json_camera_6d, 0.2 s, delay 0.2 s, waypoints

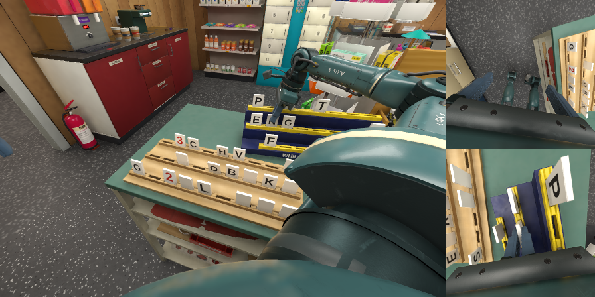R 186 -114 651, -25 69 68, 17 -66 74, 6. L -363 25 221, 0 75 66, 73 -45 51, 110. Base. Head -43 41. Camera 472, 0 -75 -66
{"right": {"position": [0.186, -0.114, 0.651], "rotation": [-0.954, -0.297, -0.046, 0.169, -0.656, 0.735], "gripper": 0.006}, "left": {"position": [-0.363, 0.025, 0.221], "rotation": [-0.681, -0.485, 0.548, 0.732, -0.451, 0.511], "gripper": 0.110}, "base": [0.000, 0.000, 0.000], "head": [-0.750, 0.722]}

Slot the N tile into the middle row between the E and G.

{"right": {"position": [0.186, -0.120, 0.645], "rotation": [-0.954, -0.296, -0.045, 0.169, -0.656, 0.736], "gripper": 0.022}, "left": {"position": [-0.363, 0.025, 0.222], "rotation": [-0.681, -0.485, 0.548, 0.732, -0.450, 0.511], "gripper": 0.110}, "base": [0.000, 0.000, 0.000], "head": [-0.745, 0.721]}
